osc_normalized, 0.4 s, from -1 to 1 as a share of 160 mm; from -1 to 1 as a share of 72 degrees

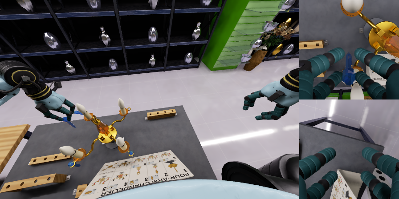R 276 -469 400, 0 0 -100, -96 -27 0, 33, tips 18 -25 131, 19 24 131, -19 24 131, -19 -24 131. L 430 318 339, -2 1 -100, -8 -100 0, 12, tips 18 14 131, 19 -14 131, -19 -16 132, -19 16 132. Base. Head -10 50. Camera 128 -13 737, 63 -11 -77, -17 -98 0

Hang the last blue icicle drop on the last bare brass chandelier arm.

[-0.001, -0.002, -0.001, 0.000, 0.000, 0.000, 0.41, 0.000, 0.000, 0.000, 0.000, 0.000, 0.000, 0.000, 0.000, 0.000, 0.000, 0.000, 0.000, 0.362, -0.474, 0.062, -0.004, 0.001, -0.191, 0.78, 0.000, 0.000, 0.000, 0.000, 0.000, 0.000, 0.000, 0.007, -0.001, 0.000, -0.014, -0.007, 0.000, 0.000, 0.000, 0.000, 0.000]
